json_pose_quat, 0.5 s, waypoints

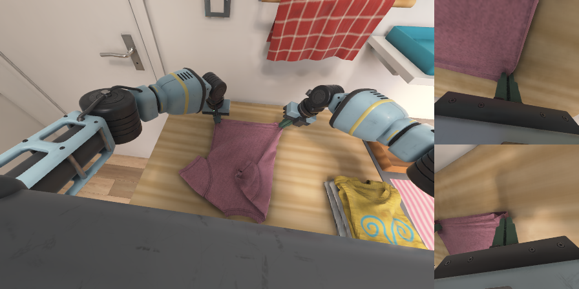R 664 -210 28, 21 32 -92, 2 -95 -32, 2. L 666 76 17, 21 -5 -98, 1 100 -5, 3. Base. Head 8 55. Camera 170 10 535, 57 8 -82, 14 -99 0
{"right": {"position": [0.664, -0.210, 0.028], "rotation": [0.161, -0.981, 0.006, -0.107], "gripper": 0.002}, "left": {"position": [0.666, 0.076, 0.017], "rotation": [0.106, 0.001, 0.994, -0.026], "gripper": 0.003}, "base": [0.000, 0.000, 0.000], "head": [0.139, 0.959]}

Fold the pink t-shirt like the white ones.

{"right": {"position": [0.664, -0.200, 0.049], "rotation": [0.108, -0.988, 0.005, -0.107], "gripper": 0.000}, "left": {"position": [0.666, 0.077, 0.017], "rotation": [0.103, 0.000, 0.994, -0.038], "gripper": 0.005}}
